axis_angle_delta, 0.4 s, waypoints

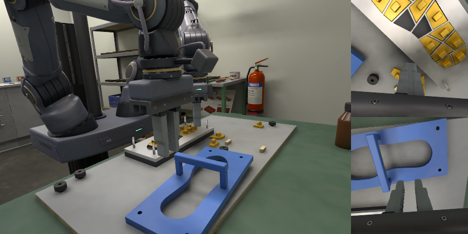R 589 -216 119, 1 0 -100, 0 -100 0, 17. L 479 39 82, 0 0 -100, -66 75 0, 0. Base. Camera 831 -477 266, -62 74 -25, 77 63 -6

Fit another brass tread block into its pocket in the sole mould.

right position: 0.0 0.0 0.0; rotation: -0.83 -0.44 -0.35 0.1
left position: 3.0 7.1 -2.7; rotation: 0.00 0.00 1.00 14.3; gripper: 1.6
base: 0.0 0.0 0.0
